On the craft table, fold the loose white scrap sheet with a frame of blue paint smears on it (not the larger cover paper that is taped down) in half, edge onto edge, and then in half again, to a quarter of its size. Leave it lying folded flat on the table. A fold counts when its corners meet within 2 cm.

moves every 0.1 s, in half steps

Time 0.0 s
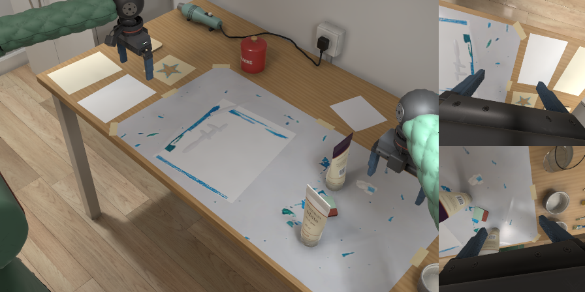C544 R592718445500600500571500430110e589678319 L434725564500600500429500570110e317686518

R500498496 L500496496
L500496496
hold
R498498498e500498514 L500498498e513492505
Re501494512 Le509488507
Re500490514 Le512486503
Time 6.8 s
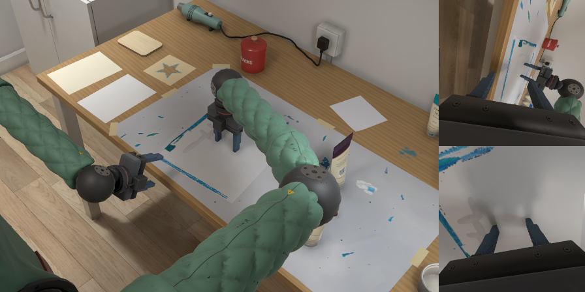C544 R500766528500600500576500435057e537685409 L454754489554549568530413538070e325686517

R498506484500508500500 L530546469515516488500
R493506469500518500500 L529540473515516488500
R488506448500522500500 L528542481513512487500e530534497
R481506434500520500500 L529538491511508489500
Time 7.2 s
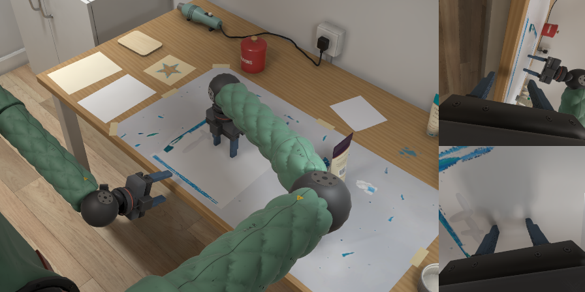C544 R499766523500600500569500428057e541685406 L460762485564538567526407527070e331695516

R476506423 L521524496
R470506420500504502500e532514463
R466506428e523512472
R464506442e512514483
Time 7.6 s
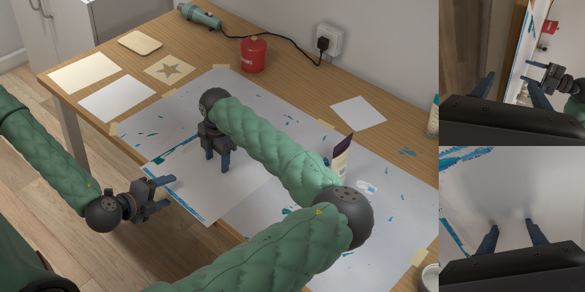C544 R492766507500600501566500424057e550686397 L462766485566534567524406524070e333698516

R467506456
R477506471
R488506483
hold
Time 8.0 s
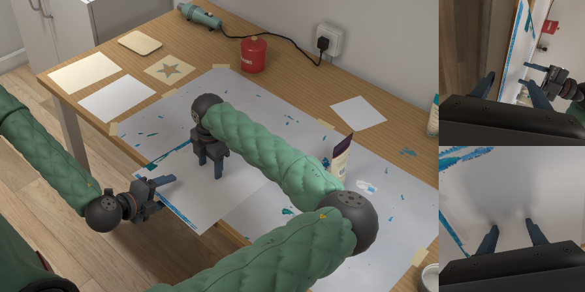C544 R489766502500600500565500424057e552687395 L463766485566535567524406525070e333698516

R497506494
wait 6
L498498496502500500460
L498498496502500500460
L500498498500500500460
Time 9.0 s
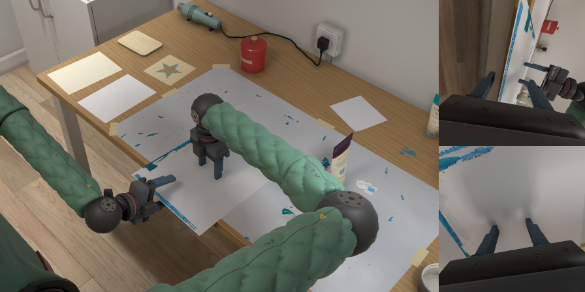C544 R488766502500600500565500424057e552687395 L462766484566534567524406524065e333698516

L500498498500500500460
L500496498500500500460
L500496498500500500470
hold
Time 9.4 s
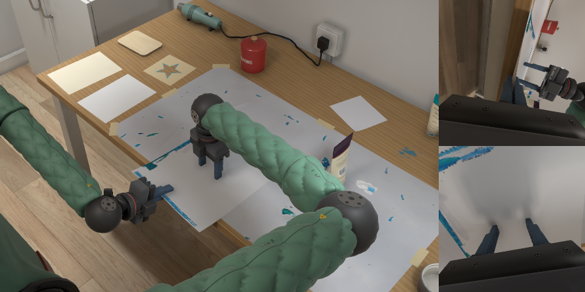C544 R488766502500600500565500424057e552687395 L462766485566534567524406524002e333698516

hold
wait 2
R498498496
R498480496
R512462497498500502500
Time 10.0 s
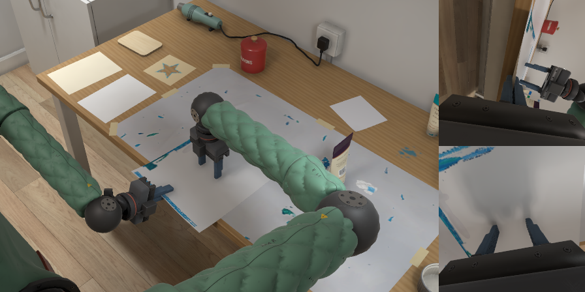C544 R488764502500600500565500424057e552687395 L462766485566534567524406524002e333698516

R536448502495500506500
R560458507491498513500
R571478510482498520500e495500506
R577492514477496524500
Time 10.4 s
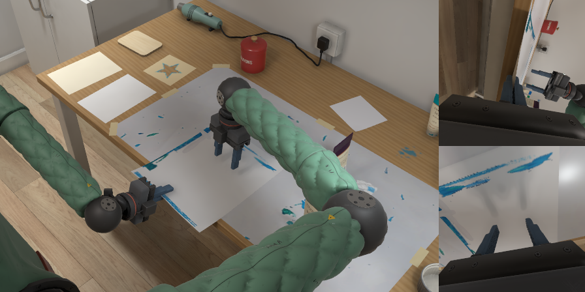C544 R502757504489599489566500425057e554684393 L462766484566534567524406524002e333698516

R581494517477496526500
R583496515477496526500
R581494513477496524500
R579496513477496524500
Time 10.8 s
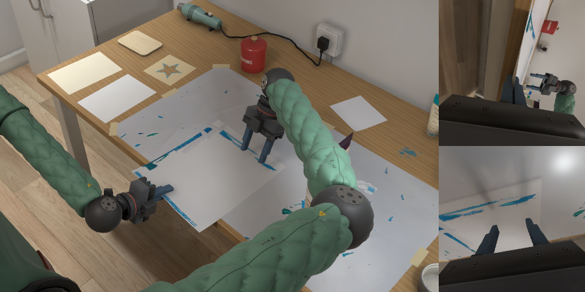C544 R520757508471591472569500428057e550686397 L462766485566534567524406524002e333698516

R573498512477496524500
R559510510482496520500
R538532506489498511500
R520542500
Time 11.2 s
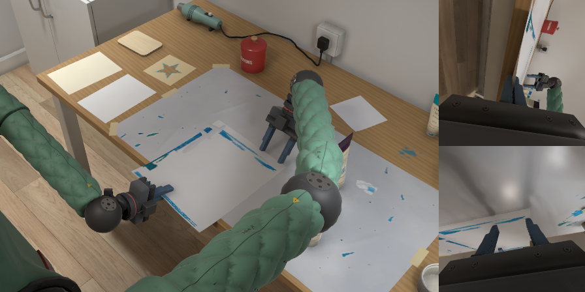C544 R531762511459583461570500429057e537688408 L462766485566534567524406524002e333698516

R506538497
R503526494
hold
L500500498
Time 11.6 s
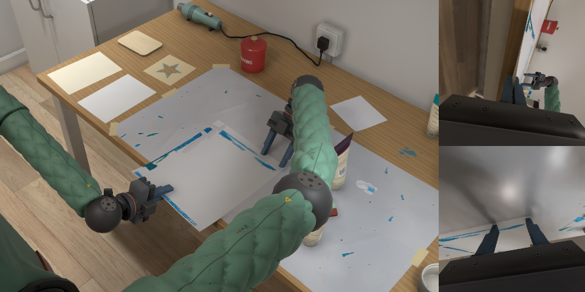C544 R532765511460583461570500429057e534690410 L462766484566534567524406524002e333698516

hold
hold
R497512494
L500490500493500505500
L502476500484500516500
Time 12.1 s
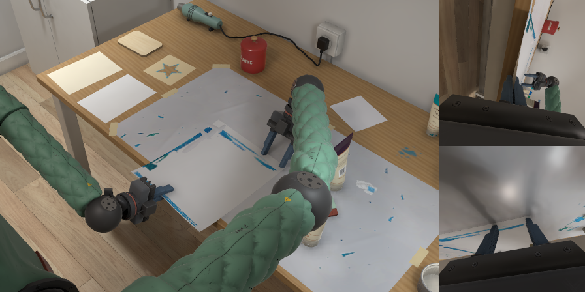C544 R532765511460583460570500429057e534690410 L462765485566536566526407526002e333697516

L502466500477500524500
R495512493 L504462500475500527500e506444519
R495512491 L506462503473500527500
R493512491 L506464505473500527500
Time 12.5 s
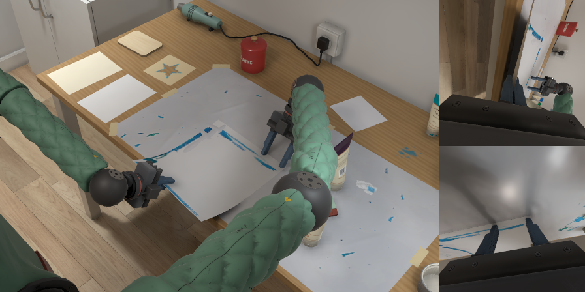C544 R532765511460583461570500429057e534690410 L463758486557559557542419542002e333686519

R491512489e485504510 L506468505475500527500
R489512489 L508466505473500527500
R491512487 L510468505473498525500
R489512487 L513466509475498527500
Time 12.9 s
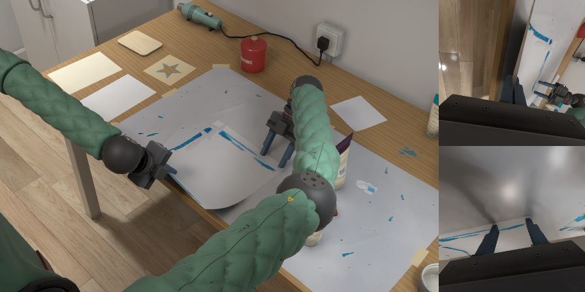C544 R531765511460583461570500429057e536689409 L464753487545577546554436554002e335677522

R487512487500500500500 L517468512475500527500
R489512487 L519470514473500527500e535460514
R489512487 L518474516473500527500e539466512
R487512487 L518476516475500527500e543474511
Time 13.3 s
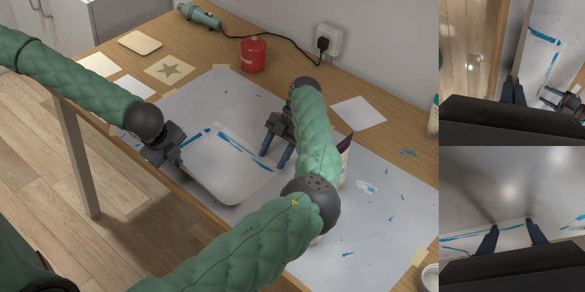C544 R530765509460583461570500429057e538690407 L469746491525593527566463566002e342668525

R488512485 L518484516475500525500e543482509
R488512485 L520490516473500527500e549486509
R487512487 L518496516475500527500e553494508
R487512487 L520496518475500525500e556498506
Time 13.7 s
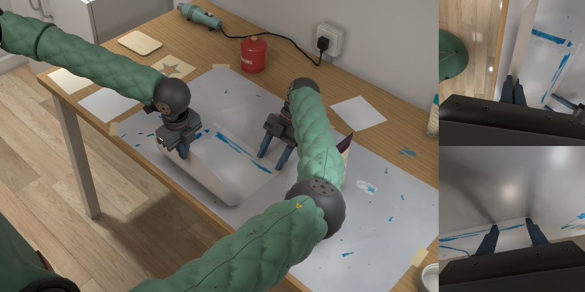C544 R529765508460583461570500429057e539690405 L473744495506600508571490570002e352664527

R487512487 L522498520475500525500
R489512487 L524498521475500527500
R489512487 L524498521475498527500
R489512487 L526500523475498525500
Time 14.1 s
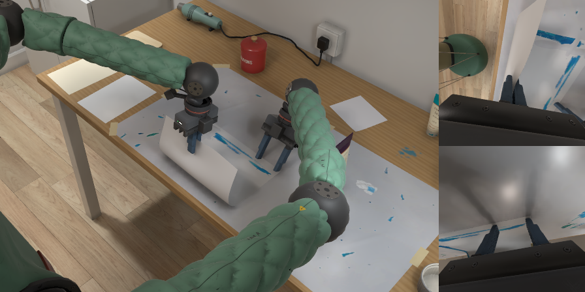C544 R528765507460583461570500429057e541691404 L477744499488599491570515570002e364664528

R489512487 L526502523475500525500
R489512487 L526504523475500527500
R489512487 L527512525475500525500e583518493
R489512489 L531520528475500525500
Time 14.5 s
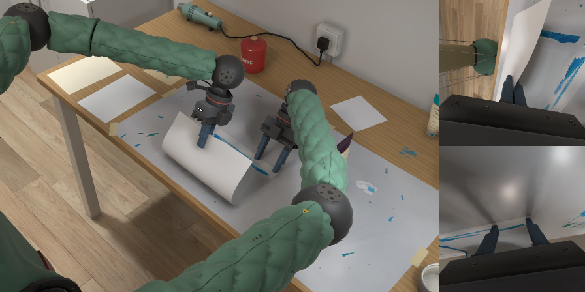C544 R527765506460583461570500429057e542691403 L484746506467589469563545563002e378667527

R489512489 L531526528475500525500
R491512489 L533534530475500525500
L537546534475500525500e616550468
R493512491 L542562537477502526500e639536457
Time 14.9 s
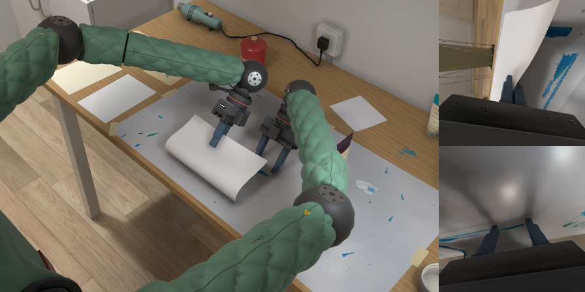C544 R526765505460583461570500429057e543691402 L490752512453575454553566553002e398675523

L537558534484502520500e634520456
L526536523e594510468
R493512491 L511520513e553510480
L502516504e534516484
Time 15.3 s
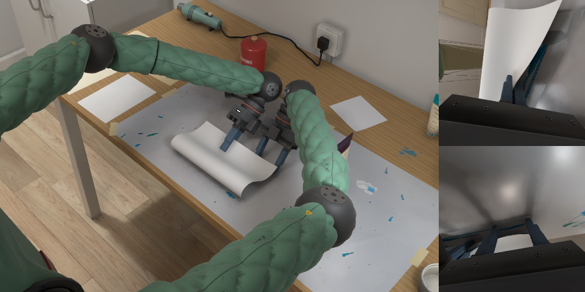C544 R526765505460583461570500429057e543691402 L497763519444564447546577545002e415676518

L500512500e528522485
L500508496500500500500e526520487
hold
hold
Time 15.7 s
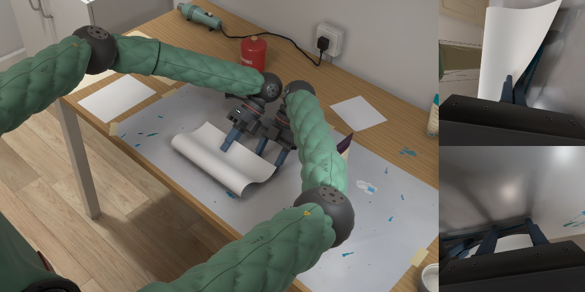C544 R526765505460583461570500429057e543691402 L498764519444564447545577545002e416676517

hold
R502488500500500500540
R509464507502502498540
R515436508511502487540e516462498
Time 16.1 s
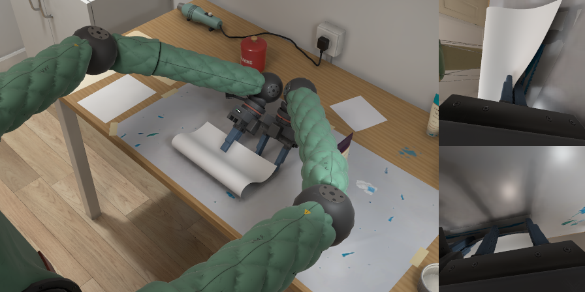C544 R527762506460583461570500428065e543690402 L498764520444563447545577544002e417676517

R516420502522500478540e545444477
R508420497527500475523e548450469
R497428494527500473500e542458466
R471444485527500473500
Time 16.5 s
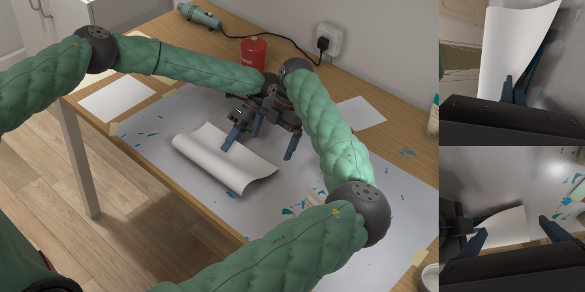C544 R529746506477595478570500428110e556678393 L498764520444564447545577545002e416676517

R447464472525500473500
R425482464525500475500
R415496467523500476500e512494485
R407512484520500480500e491502513
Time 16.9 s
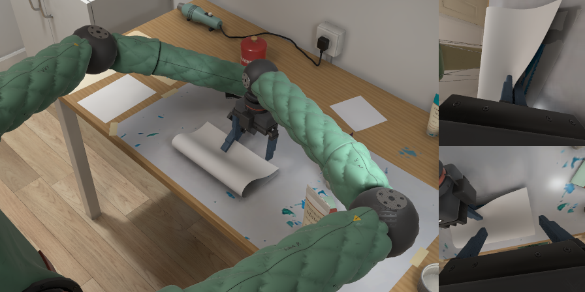C544 R514742500497600496570500428110e563673385 L498764520444564447545577545002e416676517

R405520506518500484500e472510535
R408530528513500487500e456518552
R419538539511500489500 L496508496
R451554525507500493500
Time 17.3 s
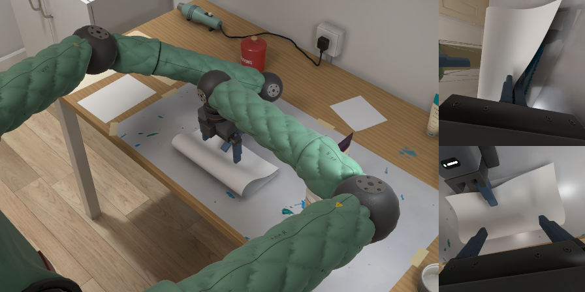C544 R494748505508599507570500428110e555675394 L498764520444564447546577545002e417676517

R481568504
R500566496502500500500
R500554496e485536504 L499508494
R500542498e487522507
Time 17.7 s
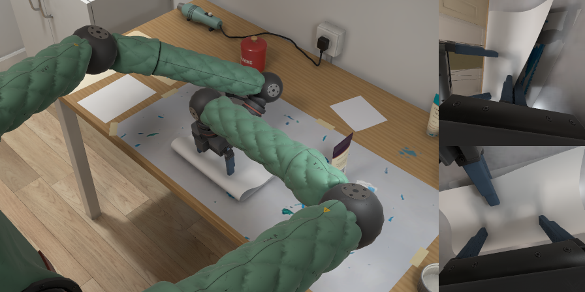C544 R492761506509599508570500428110e552682396 L498764520444564447545577545002e416676517

R498536498e487524505
R498520498 L496508496
R500504498
R500468498
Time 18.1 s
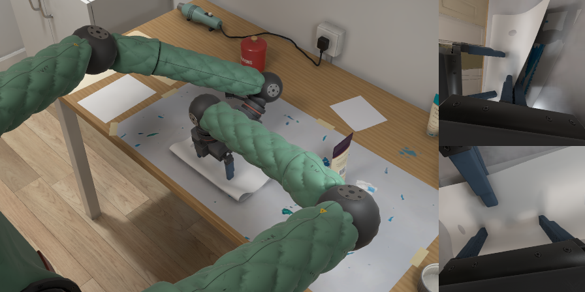C544 R492766506509599508570500428110e551684396 L498764520444564447546577545002e417676517

R498432502
R482436516
R464470532e466492538
R455488543e452498549
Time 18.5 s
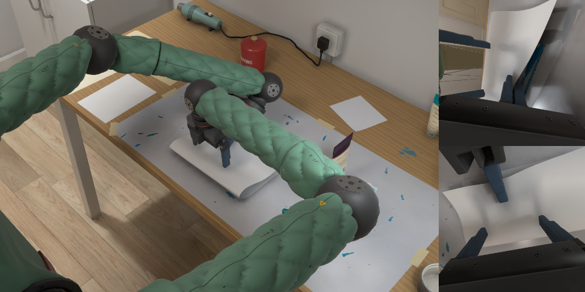C544 R488756510509599509570500428110e549679400 L498764520444564447545577545002e416676517

R457498542
R476528521
R493552505
R502554498
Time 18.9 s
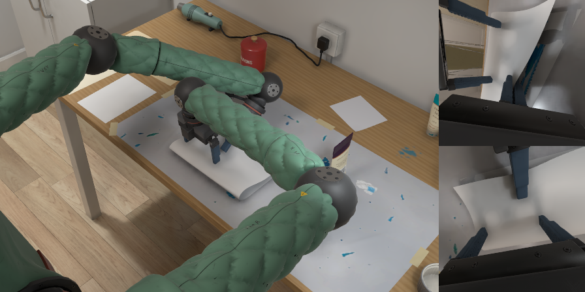C544 R482760516509599508569500428110e543683405 L498764520444564447546577545002e417676517

R500538496 L498508496
R500520496
R500504498
R500468498e499484506
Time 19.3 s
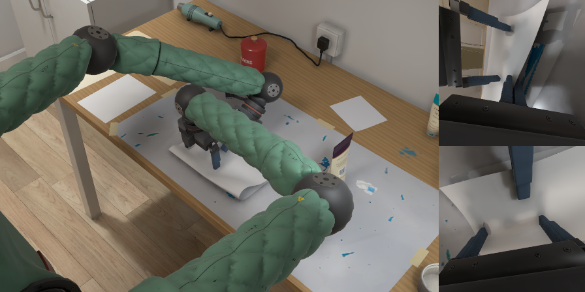C544 R482766516509599508570500428110e542686405 L498764520444564447546577545002e417676517

R505432494
R525436473 L496508496
R546470447
R561486436e554496446
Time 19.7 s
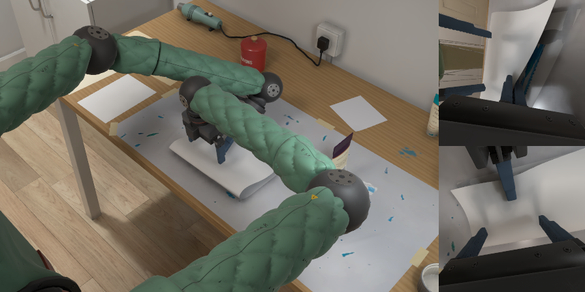C544 R488756510509599509570500428110e549680400 L498764520444564447545577545002e417676517

R559494438e548496449
R557498440e544500448 L496508496
R550504443e538506450
R534530462e520522466
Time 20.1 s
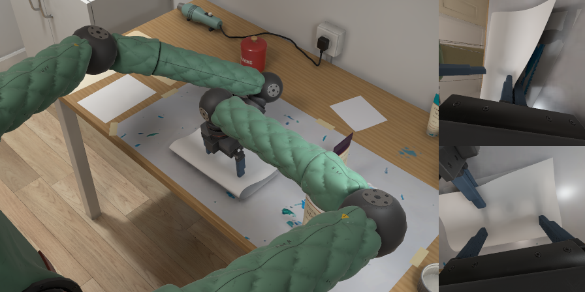C544 R500755498509599509570500428110e561678387 L498764520444564447545577545002e416676517

R512556485e495538493
R500556498e485538506
R500536500
R498520498 L496508496
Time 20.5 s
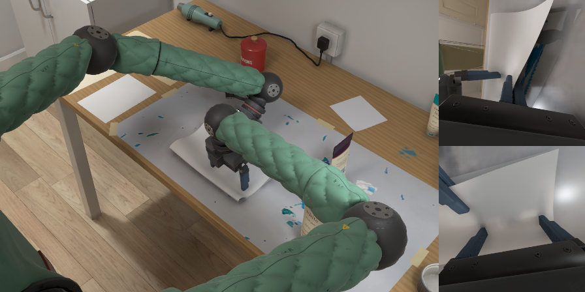C544 R502765496509599509570500428110e560683386 L498764520444564447546577545002e416676517

hold
R500510498
hold
R500506498500500500490 L498508496
R500480498500500500490
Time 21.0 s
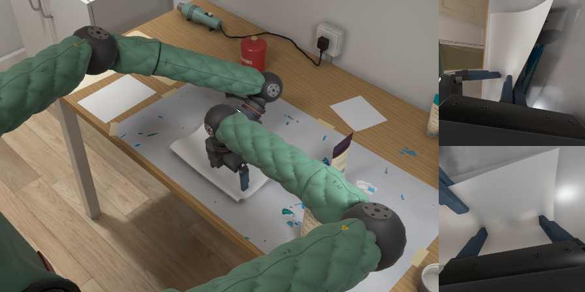C544 R502766496509599508569500428110e560683386 L498764520444564447546577545002e417676517

R502450498500500500490
R504418498500500500490e510462499
R510406497498500502490e510456501
R538422504491500511467e508468499 L496508496
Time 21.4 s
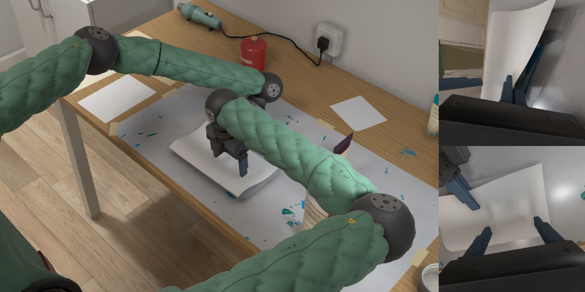C544 R502754496509599508570500428090e562676385 L498764520444563447545577544002e417676517

R563448511482500520500
R578474521477500524500
R583488531477500526500
R578500537477500524500
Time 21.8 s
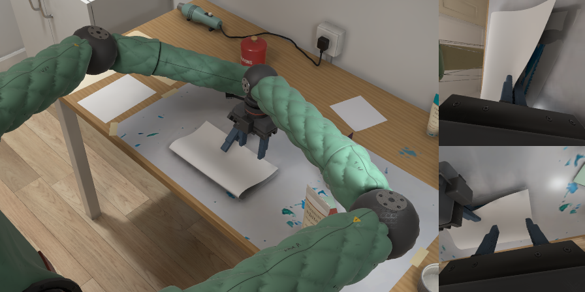C544 R518744501491599492570500428058e562675386 L498764520444564447545577545002e416676517

R576506537478500522500
R549514528477498524500
R529524515475500523500
R509530507475500523500
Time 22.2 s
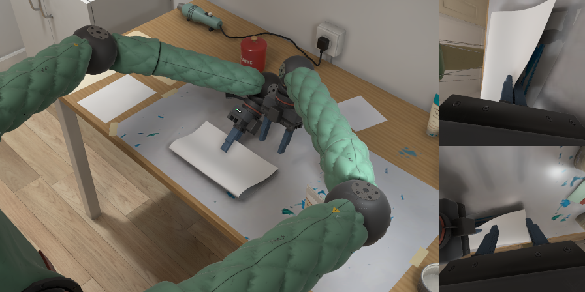C544 R530748508473593474570500428058e553680396 L498764520444564447545577545002e416676517

R502532504477500524500e424530568
R498534500475500525500
R496534498477500524500
R491544493482500518500
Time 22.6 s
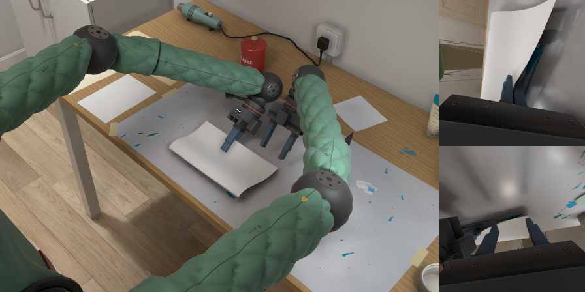C544 R531756509457580459570500428058e539686407 L498764520444564447545577545002e416676517

R487552489487500513500
R482534482493498505500
R479514476
R486510480500500500500
